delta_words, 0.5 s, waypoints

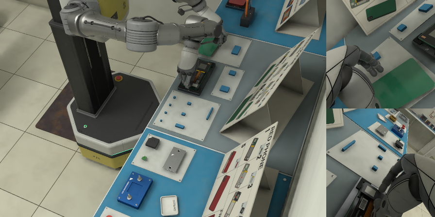R 21 1265 1149, -1 100 -6, -41 -6 -91, 6, tips 17 35 122, 18 67 124, 7 48 69, -11 45 62. L 122 1262 1403, 1 100 -1, -86 1 51, 81, tips 11 -2 134, 26 -99 135, 7 -100 135, -11 -43 71. Camera 1292, -5 78 63, 100 7 0

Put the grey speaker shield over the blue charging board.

R open 4t500496500i500503500m500499504r500499503 L right 0 tipaway 0 open 1t500500500i500500500m500500500r499500500
